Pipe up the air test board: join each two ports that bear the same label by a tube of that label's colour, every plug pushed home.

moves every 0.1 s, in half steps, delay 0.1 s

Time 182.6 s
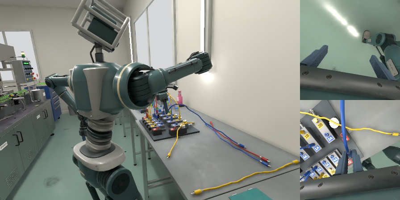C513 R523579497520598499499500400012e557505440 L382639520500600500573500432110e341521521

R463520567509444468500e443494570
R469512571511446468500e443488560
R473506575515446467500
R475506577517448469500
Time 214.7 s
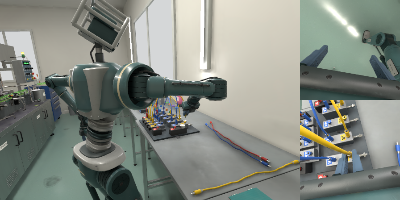C513 R557594522481577560595500530012e567532416 L382639520500600500573500432110e341521521

hold
hold
hold
R498510498e500496502
R498518496498500498500
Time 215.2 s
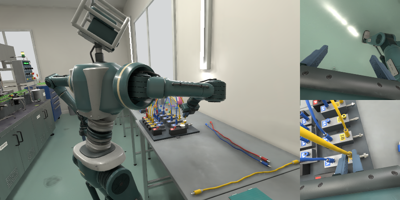C513 R557596523481577561595499530012e566533417 L382639520500600500573500432110e341521521

R500520496
R500514498
R500508502
R500504504
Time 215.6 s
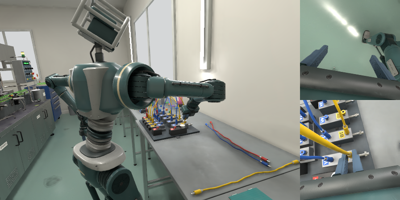C513 R557600522482578560595499530012e566534417 L382639520500600500573500432110e341521522

R500506502
R500510498
R500510498
hold
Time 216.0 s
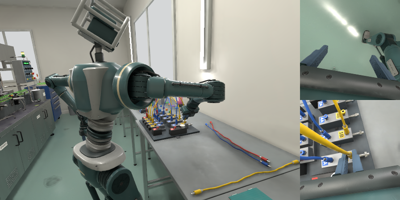C513 R557601523482578560595499530012e566534418 L382639520500600500573500432110e341521522

hold
R500514498
R500522498
R500530498
R500534498
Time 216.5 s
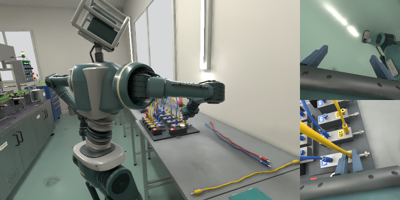C513 R557602523482577561595499530012e566535418 L381639520500600500573500432110e341521522

R500536498
R500534498
R500522498
R500510498
